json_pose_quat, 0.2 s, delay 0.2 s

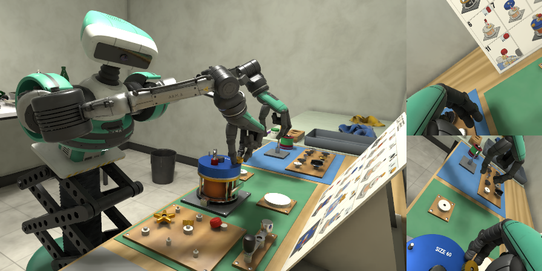R 633 -10 116, 1 0 -100, 18 98 0, 21, tips 15 28 124, 24 64 125, 6 65 125, -10 40 62, -21 39 55. L 637 235 132, 0 0 -100, -100 -9 0, 29, tips 15 -24 124, 24 -69 125, 6 -69 125, -10 -40 66, -22 -40 59. Base. Camera 923 -683 356, -49 83 -25, 85 52 5
{"right": {"position": [0.633, -0.010, 0.116], "rotation": [0.003, 0.091, 0.996, -0.001], "gripper": 0.021, "thumb": [0.015, 0.028, 0.124], "index": [0.024, 0.064, 0.125], "middle": [0.006, 0.065, 0.125], "ring": [-0.010, 0.040, 0.062], "little": [-0.021, 0.039, 0.055]}, "left": {"position": [0.637, 0.235, 0.132], "rotation": [0.001, -0.737, 0.676, 0.000], "gripper": 0.029, "thumb": [0.015, -0.024, 0.124], "index": [0.024, -0.069, 0.125], "middle": [0.006, -0.069, 0.125], "ring": [-0.010, -0.040, 0.066], "little": [-0.022, -0.040, 0.059]}, "base": [0.000, 0.000, 0.000]}

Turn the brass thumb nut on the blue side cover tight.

{"right": {"position": [0.632, -0.010, 0.115], "rotation": [0.002, 0.069, 0.998, -0.001], "gripper": 0.002, "thumb": [0.016, 0.044, 0.121], "index": [0.023, 0.057, 0.123], "middle": [0.006, 0.055, 0.123], "ring": [-0.010, 0.040, 0.065], "little": [-0.021, 0.039, 0.059]}, "left": {"thumb": [0.015, -0.024, 0.125], "middle": [0.006, -0.069, 0.126], "little": [-0.021, -0.039, 0.058]}}
